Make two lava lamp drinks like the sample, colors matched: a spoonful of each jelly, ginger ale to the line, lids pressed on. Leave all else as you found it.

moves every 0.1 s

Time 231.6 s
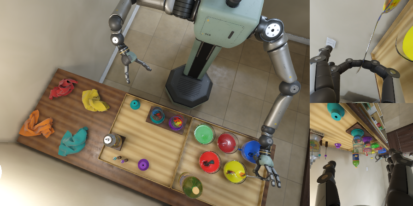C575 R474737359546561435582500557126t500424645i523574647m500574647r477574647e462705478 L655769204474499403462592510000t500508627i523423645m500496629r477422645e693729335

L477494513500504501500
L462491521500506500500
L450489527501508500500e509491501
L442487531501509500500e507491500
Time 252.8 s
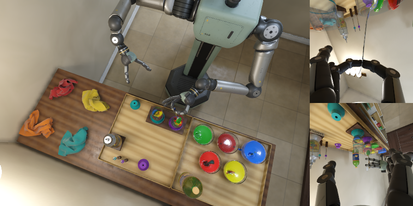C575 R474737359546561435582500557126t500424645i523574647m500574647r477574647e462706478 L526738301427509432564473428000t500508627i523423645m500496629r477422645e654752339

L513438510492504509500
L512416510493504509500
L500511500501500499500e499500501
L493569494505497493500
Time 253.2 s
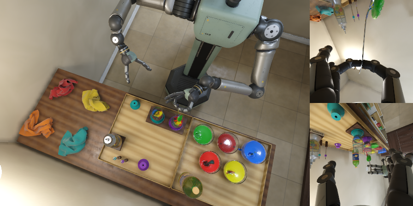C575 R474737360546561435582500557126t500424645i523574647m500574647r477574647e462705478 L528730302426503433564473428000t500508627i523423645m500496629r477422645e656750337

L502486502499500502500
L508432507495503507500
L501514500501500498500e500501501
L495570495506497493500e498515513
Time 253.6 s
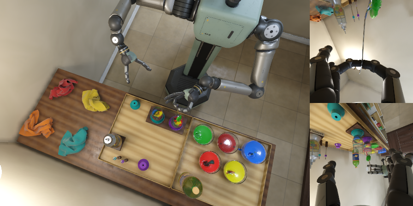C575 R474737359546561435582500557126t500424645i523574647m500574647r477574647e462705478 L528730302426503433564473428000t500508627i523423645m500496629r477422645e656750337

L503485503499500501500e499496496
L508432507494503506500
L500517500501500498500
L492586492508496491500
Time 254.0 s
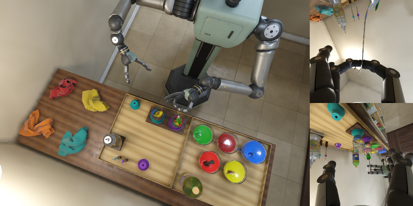C575 R474737359546561435582500557126t500424645i523574647m500574647r477574647e462705478 L527730302426503433564473428000t500508627i523423645m500496629r477422645e656750337

L493542494506497493500
L496481497
L500474500
hold
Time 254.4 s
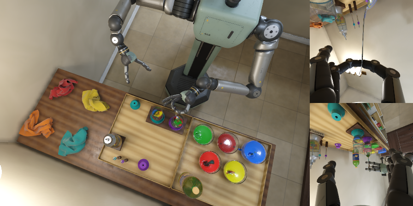C575 R473737359546561435582500557126t500424645i523574647m500574647r477574647e462705478 L525729300427508432564473428000t500508627i523423645m500496629r477422645e652751338

hold
hold
hold
hold
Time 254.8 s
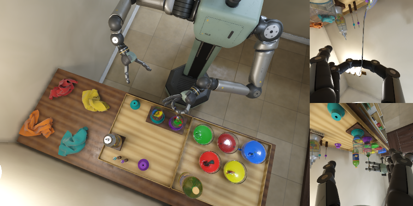C575 R474737359546561435582500557126t500424645i523574647m500574647r477574647e462705478 L526729300427508432564473428000t500508627i523423645m500496629r477422645e653751338

L501499501
hold
hold
L507491496505500506500
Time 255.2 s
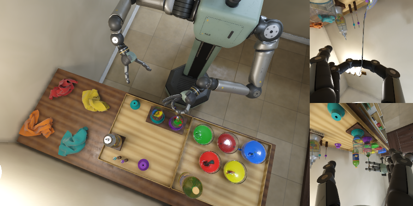C575 R474737359546561435582500557126t500424645i523574647m500574647r477574647e462705478 L526729300427508432564474428000t500508627i523423645m500496629r477422645e653751338

L514483489512500513500
L523476481521499522500e518503505
L530472474528499530500
L535479470532499535500
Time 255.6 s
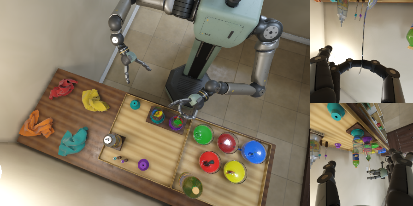C575 R474737359546561435582500557126t500424645i523574647m500574647r477574647e462705478 L534720292426506433567515427000t500508627i523423645m500496629r477422645e660753340

L538490468535498538500
L537503468536497538500
L535513470537497538500
L532525472538497538500
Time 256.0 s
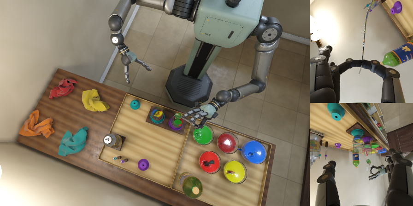C575 R474737359546561435582500557126t500424645i523574647m500574647r477574647e462705478 L551722276426501432536585462000t500508627i523423645m500496629r477422645e666760350

L527536476538497538500
L521545482539497537500
L518549488538497535500
L523546495530492529500
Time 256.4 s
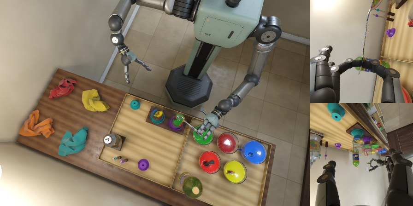C575 R474737359546561435582500557126t500424645i523574647m500574647r477574647e462705478 L558739269428503431493599512000t500508627i523423645m500496629r477422645e665769364

L532540500522486521500
L547532503513479511500e500515543
L558524504505474502500e500512543
L563522504502472498500e492511543
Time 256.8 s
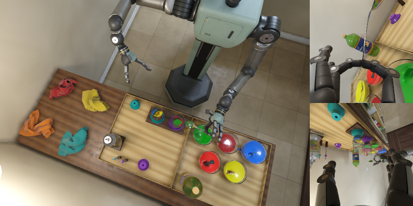C575 R474737359546561435582500557126t500424645i523574647m500574647r477574647e462705478 L581756268453508412467591526000t500508627i523423645m500496629r477422645e665776383

L562522503503472497500e484509537
L555521502507475493500
L544518502513481489500
L532514501521488485500
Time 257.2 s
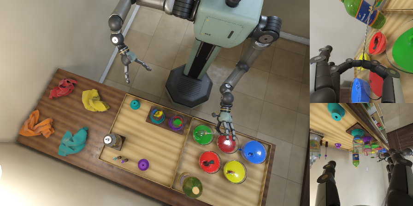C575 R474737359546561435582500557126t500424645i523574647m500574647r477574647e462705478 L603766269485525404470591528000t500508627i523423645m500496629r477422645e659778394

L520511500526495483500
L510507499523499485500
L505504499517500490500
L502501500509500495500
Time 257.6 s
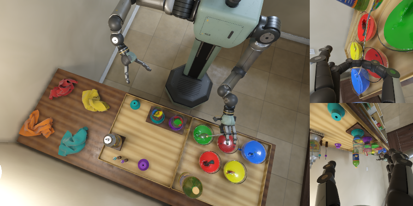C575 R474737359546561435582500557126t500424645i523574647m500574647r477574647e462705478 L607769268494553415486583553000t500508627i523423645m500496629r477422645e649777382

hold
hold
hold
L501499500501500500500
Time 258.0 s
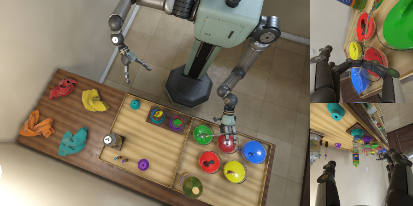C575 R474737359546561435582500557126t500424645i523574647m500574647r477574647e462705478 L607770269495554416486583554000t500508627i523423645m500496629r477422645e648776380

L502498500499500497500
L503495500497502493500e508498493
L505490500493504486500
L506485500489505478500
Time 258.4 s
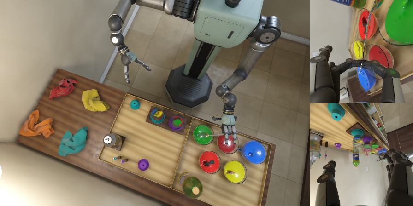C575 R474737359546561435582500557126t500424645i523574647m500574647r477574647e462705478 L609767268500548412502588548000t500508627i523423645m500496629r477422645e651776377

L504484501487506473500
L501485502487506471500e502501504
L498487503487506471500e502503509
L495491506487506472500
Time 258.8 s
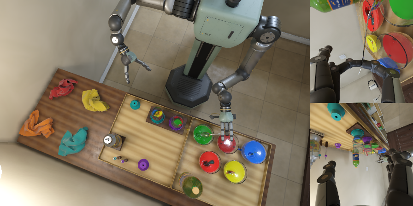C575 R474737359546561435582500557126t500424645i523574647m500574647r477574647e462705478 L608760269507527404544586528000t500508627i523423645m500496629r477422645e654775378

L495498506489505475500
L496509504493503482500
L497518503496502488500
L497523502498501492500
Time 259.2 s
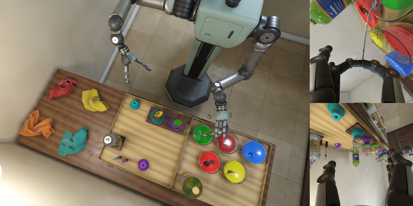C575 R474737359546561435582500557126t500424645i523574647m500574647r477574647e462705478 L606765270509515402565574517000t500508627i523423645m500496629r477422645e659776379

L497522501
L497519500500500502500
L497516498501500507500
L497513496502500511500
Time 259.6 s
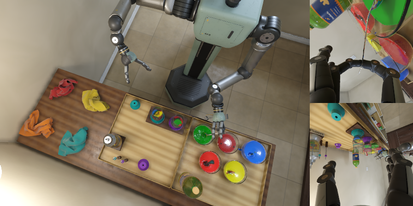C575 R474737359546561435582500557126t500424645i523574647m500574647r477574647e462705478 L604773270508516402562577518000t500508627i523423645m500496629r477422645e659776381

L497511496501500512500
L496508497501501510500
L496507498501501510500
L496506498501500509500
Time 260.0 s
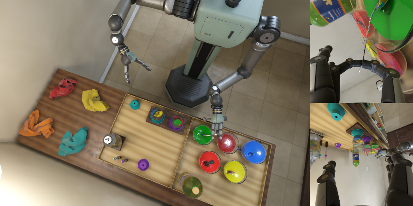C575 R474737359546561435582500557126t500424645i523574647m500574647r477574647e462705478 L602777268505519402549585519000t500508627i523423645m500496629r477422645e658776382

L496507498501500508500
L496506498501500508500e498500497
L497505498501500509500
L498504499501501509500
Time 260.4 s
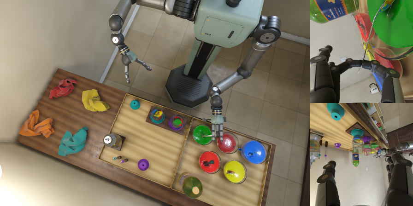C575 R474737359546561435582500557126t500424645i523574647m500574647r477574647e462705478 L601779267503521402538590520000t500508627i523423645m500496629r477422645e658776381

L499503499501501509500
L500501500500500509500
L503499500500500510500
L506498501501500511500
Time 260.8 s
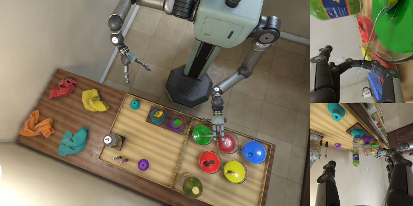C575 R473737359546561435582500557126t500424645i523574647m500574647r477574647e462705478 L601780266499522403526594521000t500508627i523423645m500496629r477422645e659777383

L508498500501500512500
L508497500501500512500
L509496501500500513500
L510495501498501516500
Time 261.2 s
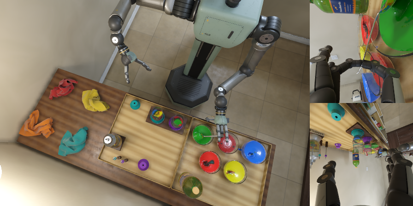C575 R474737359546561435582500557126t500424645i523574647m500574647r477574647e462705478 L604779266494523403507597522000t500508627i523423645m500496629r477422645e663777385

L511493501496501518500
L512490502495501520500
L512486502493502521500
L511483502490502521500
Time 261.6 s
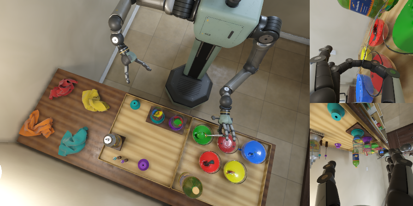C575 R474737359546561435582500557126t500424645i523574647m500574647r477574647e462705478 L609774266487512402479597514000t500508627i523423645m500496629r477422645e671776390

L510484502489501519500e511498507
L507488502492500514500e505498503
L504492501495500508500
L502496500498500504500
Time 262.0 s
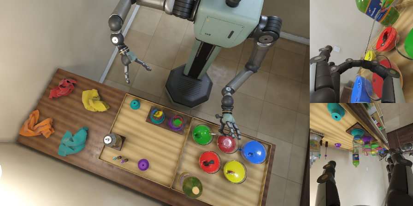C575 R474737359546561435582500557126t500424645i523574647m500574647r477574647e462705478 L610769267485499401462592505000t500508627i523423645m500496629r477422645e674775392

hold
hold
L502499501
hold
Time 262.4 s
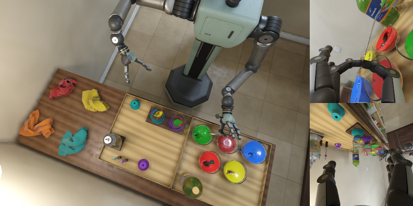C575 R474737359546561435582500557126t500424645i523574647m500574647r477574647e462705478 L611769267485499401461592505000t500508627i523423645m500496629r477422645e674775392

hold
hold
L490495499500503500500
L477490496500506500500
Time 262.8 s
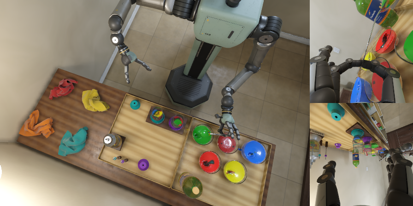C575 R474737359546561435582500557126t500424645i523574647m500574647r477574647e462705478 L607768266483499402462592506000t500508627i523423645m500496629r477422645e674775391

L461484492500511499500
L448480490501515499500
L442477489501517499500
L440476490501517499500
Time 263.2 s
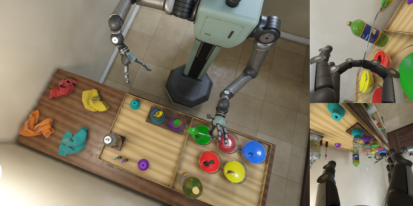C575 R474737359546561435582500557126t500424645i523574647m500574647r477574647e462705478 L584759262462501407466593515000t500508627i523423645m500496629r477422645e669774381

L439476492501518499500
L440477496501518499500e484490463
L441480505501517499500e484490468
L441483514501517499500
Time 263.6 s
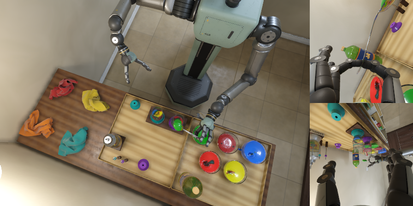C575 R474737359546561435582500557126t500424645i523574647m500574647r477574647e462705478 L557750263440502420473593523000t500508627i523423645m500496629r477422645e661771366

L440484521501518499500
L442484523500518499500
L442484523499517498500
L446483520497516496500
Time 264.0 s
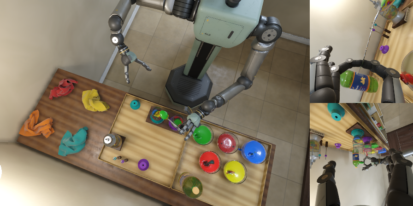C575 R474737359546561435582500557126t500424645i523574647m500574647r477574647e462705478 L531744273422504437482594528000t500508627i523423645m500496629r477422645e651767358

L460478516488512490500
L474472512477508483500
L485469513466505478500
L489468516460503475500t500481487m500531468e507476470
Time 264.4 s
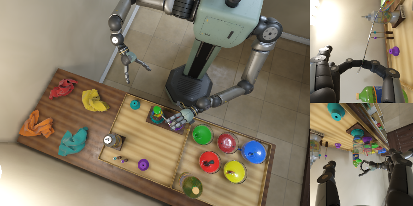C575 R474737359546561435582500557126t500424645i523574647m500574647r477574647e462705478 L519732279417503445510599489000t500508627i523423645m500496629r477422645e647760347

L487472521459503473500
L482476527459503473500
L476483534459504473500
L473489538459504472500
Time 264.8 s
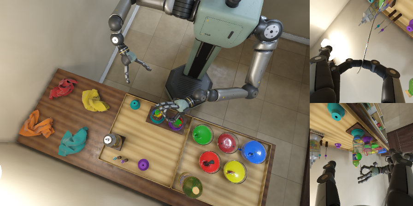C575 R474737359546561435582500557126t500424645i523574647m500574647r477574647e462706478 L510724292415502448542562434000t500508627i523423645m500496629r477422645e646749336

L473495540460503472500
L474501538462502472500
L475507537463502472500e475473485
L476511535464501474500e472472487
